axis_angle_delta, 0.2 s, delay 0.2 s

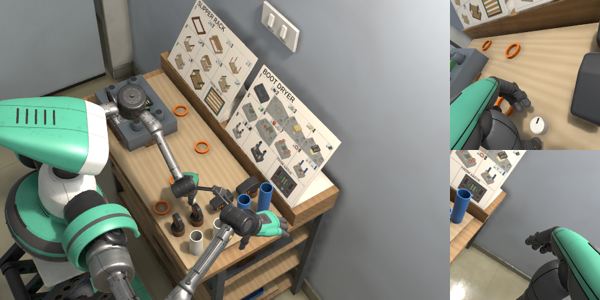R 431 -412 1105, 0 0 -100, 100 0 0, 96, tips 15 -12 123, 21 106 124, 4 106 125, -13 107 122, -28 104 102. L 440 -35 823, 0 1 -100, -61 -79 -1, 47, tips 15 -16 124, 23 -78 125, 6 -78 125, -10 -40 66, -21 -39 60. Base. Camera -104 -943 2378, 38 51 -77, 84 -54 5

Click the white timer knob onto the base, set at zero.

right position: 0.0 0.0 0.0
left position: 0.1 0.1 -1.0; rotation: -0.18 -0.20 -0.96 2.1; gripper: 3.7; thumb: 0.0 -0.5 0.0; index: 0.0 0.5 0.0; middle: 0.0 0.5 0.0; ring: 0.0 0.0 0.0; little: 0.0 0.0 0.0
base: 0.0 0.0 0.0
